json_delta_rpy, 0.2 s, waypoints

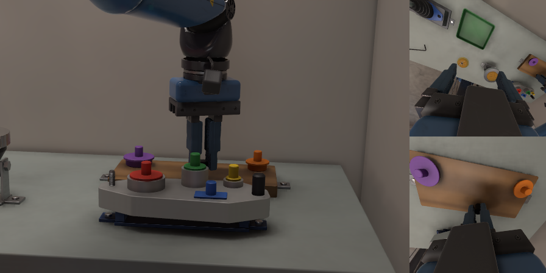R 431 -484 45, 0 0 -100, 11 -99 0, 15. L 531 -68 273, 0 0 -100, 0 -100 0, 94. Camera -465 -317 293, 96 -18 -23, -18 -98 3

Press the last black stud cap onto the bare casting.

{"right": {"position": {"x": -6.1, "y": 8.0, "z": 10.1}, "rotation": {"roll": 0.0, "pitch": 0.0, "yaw": 3.9}, "grip": 0.00}, "left": {"position": {"x": 0.1, "y": -0.1, "z": 0.0}}}
